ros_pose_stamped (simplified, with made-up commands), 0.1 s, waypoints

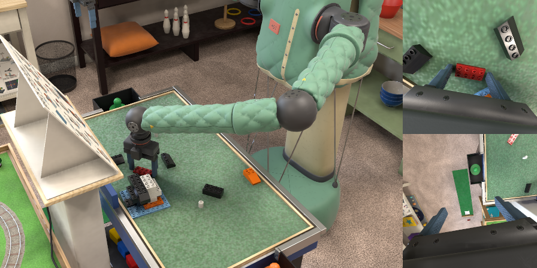R 774 -411 370, 0 0 -100, 0 100 0, 110. L 855 84 26, 0 0 -100, -50 87 0, 77. Base. Camera 1488 1254 1198, -48 -63 -61, -80 60 1
right_pose: {position: {x: 0.7740, y: -0.4111, z: 0.3700}, orientation: {x: 0.000, y: -1.000, z: 0.000, w: 0.001}}
right_gripper: {position: 0.1100}
left_pose: {position: {x: 0.8553, y: 0.0842, z: 0.0259}, orientation: {x: -0.258, y: 0.966, z: 0.000, w: 0.002}}
left_gripper: {position: 0.0773}
base: {forward: 0.0000, left: 0.0000, turn_left: 0.000}

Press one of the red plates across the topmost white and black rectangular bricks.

right_pose: {position: {x: 0.7744, y: -0.4110, z: 0.3697}, orientation: {x: 0.000, y: -1.000, z: 0.001, w: 0.000}}
left_gripper: {position: 0.0229}
base: {forward: 0.0002, left: -0.0001, turn_left: 0.000}
